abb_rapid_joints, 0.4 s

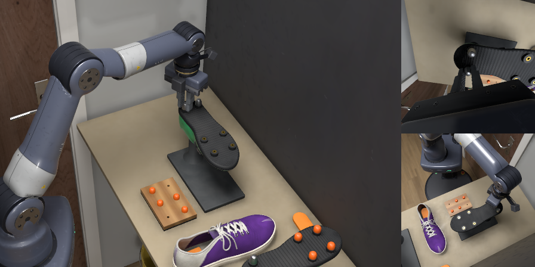R joints -39 39 58 0 83 168, 481 338 213, 0 0 -100, 78 -63 0, 16. Torso joints 553. Camera 377 -1030 1442, 8 71 -70, 100 -7 4
MoveAbsJ [-38.7,39.5,57.6,0.0,82.9,167.6], vmax, fine, tool0;
g_MoveTo 16.5;
Set_torso [553.0];

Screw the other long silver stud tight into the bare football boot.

MoveAbsJ [-38.7,39.5,57.6,0.0,82.9,161.0], vmax, fine, tool0;
g_MoveTo 31.6;
